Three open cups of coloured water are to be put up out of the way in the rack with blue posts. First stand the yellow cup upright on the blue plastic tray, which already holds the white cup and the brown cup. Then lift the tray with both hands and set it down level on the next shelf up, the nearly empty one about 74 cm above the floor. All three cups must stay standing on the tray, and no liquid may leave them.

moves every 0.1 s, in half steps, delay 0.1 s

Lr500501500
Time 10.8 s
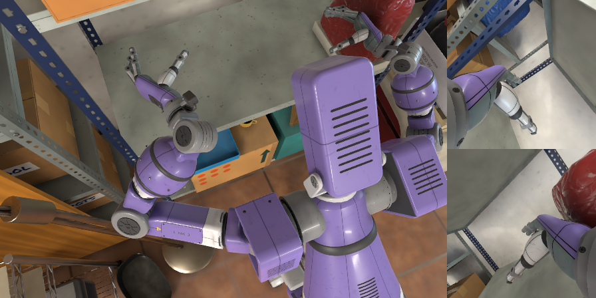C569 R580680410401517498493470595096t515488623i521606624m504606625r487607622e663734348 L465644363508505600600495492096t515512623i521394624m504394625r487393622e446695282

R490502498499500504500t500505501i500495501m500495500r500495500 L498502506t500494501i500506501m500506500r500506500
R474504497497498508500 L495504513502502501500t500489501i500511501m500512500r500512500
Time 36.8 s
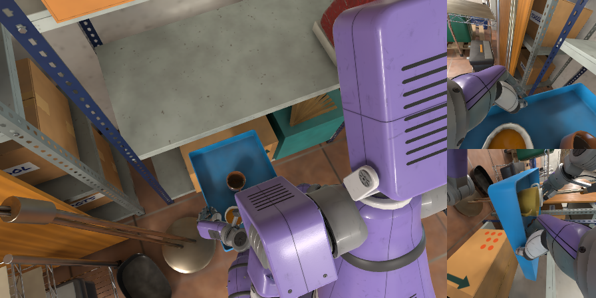C569 R549763316474570566407500463000t515540624i521552625m504552625r488553622e656714302 L488762294492573568596487525000t515462623i522450624m504449624r487450621e520695199

Le503496499
hold
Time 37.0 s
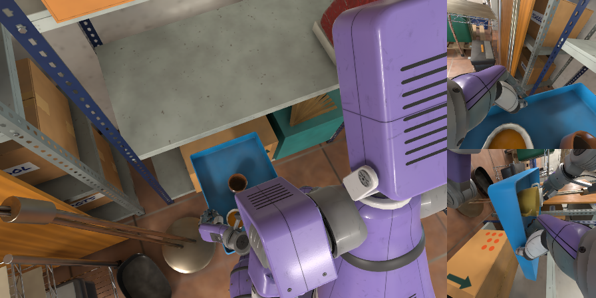C569 R550763315474570566407500463000t515540624i521552625m504552625r488553622e657714302 L489762294492573568596487525000t515462623i522450624m504449624r487450621e520694199

hold
hold
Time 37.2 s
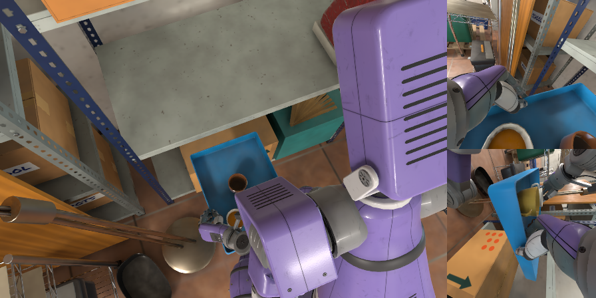C569 R550763315474570566407500463000t515540624i521552625m504552625r488553622e657714302 L489762294492573568596487525000t515462623i522450624m504449624r487450621e520694199

hold
hold
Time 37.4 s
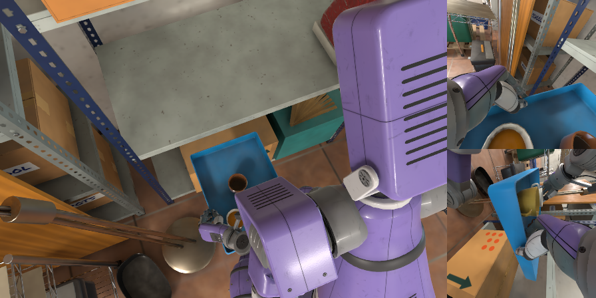C569 R550763315474570566407500463000t515540624i521552625m504552625r488553622e657714302 L489762294492573568596487525000t515462623i522450624m504449624r487450621e520694199

hold
R500490500e500494487 L500490500e498494499
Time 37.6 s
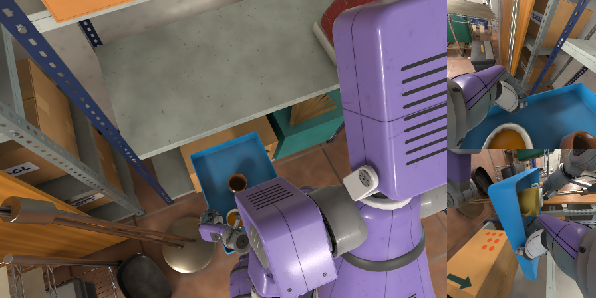C569 R550763315474570566407500463000t515540624i521552625m504552625r488553622e657714302 L489762294492573568596487525000t515462623i522450624m504449624r487450621e520694199

R499476502e503480475 L499476502e498482499
R499460502e502466471 L499460502e499468497
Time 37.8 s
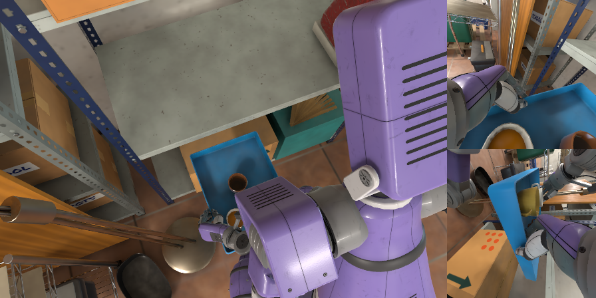C569 R550761315474570566407500463000t515540624i521552625m504552625r488553622e657712299 L489759294492573568596487525000t515462623i522450624m504449624r487450621e520693199

R499448502502500501500e502458473 L499448502e498460495
R499442502e502458477 L500444500501498498500e498458495
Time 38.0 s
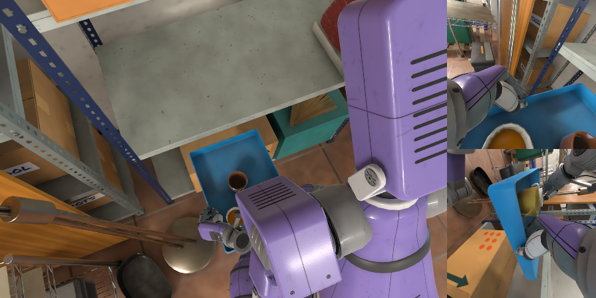C569 R549756316474570566407500463000t515540624i521552625m504552625r488553622e657708297 L489754294492573568596487525000t515462623i522450624m504449624r487450621e520689199

R499448502e500458483 L500448500e498460495
R500454500e499458485 L500454500e499462497
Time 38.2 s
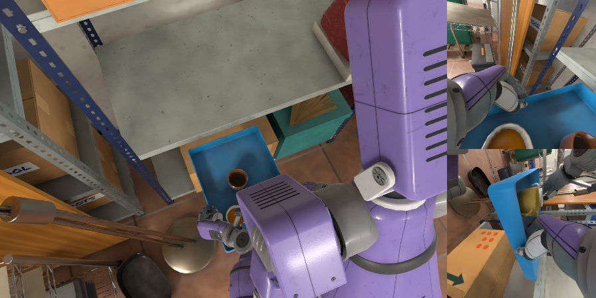C569 R549750316474570567407500463000t515540624i521552625m504552625r488553622e657704295 L489748294492573568596487525000t515462623i522450624m504449624r487450621e520684198

R500456500e499458487 L500456500500500500500r502509495e499462497
R500454500e500456487 L500454500e499460497
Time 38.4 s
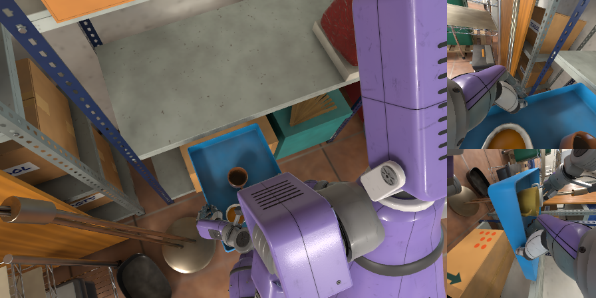C569 R549745316474570567407500463000t515540624i521552625m504552625r488553622e657699294 L488744294492573568596487525000t515462623i522450624m504449624r487450621e520680198

R501458498e499456485 L501456498e500462496
R501464496e498456482 L501462496e499462497
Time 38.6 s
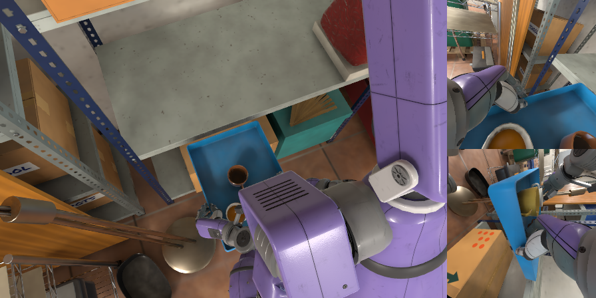C569 R549741316474570567407500463000t515540624i521552625m504552625r488553622e657694292 L488739294492573568596487525000t515462623i522450624m504449624r487450621e520676198

R502478494498500499500e499462480 L502478494e500470500
R502492494e497480484 L502494494499500497500
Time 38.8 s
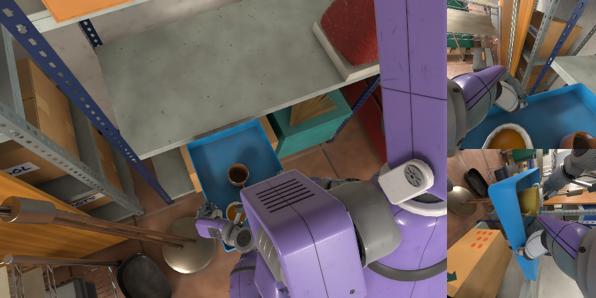C569 R549738316474570566407500463000t515540624i521552625m504552625r488553622e657690291 L489736294492573568596488525000t515462623i522450624m504449624r487450621e520673198

Re499496491
hold
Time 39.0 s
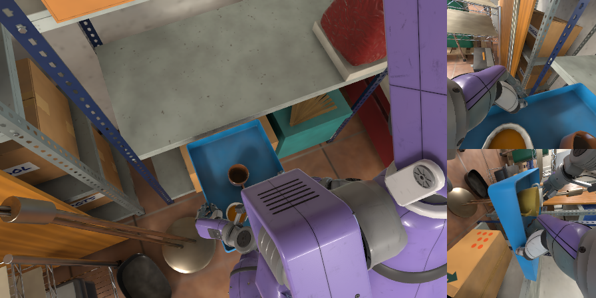C569 R550739315474571566407500463000t515540624i521552625m504552625r488553622e657689289 L489737293492573568596487525000t515462623i522450624m504449624r487450621e519672198

L499494502500498500500
hold
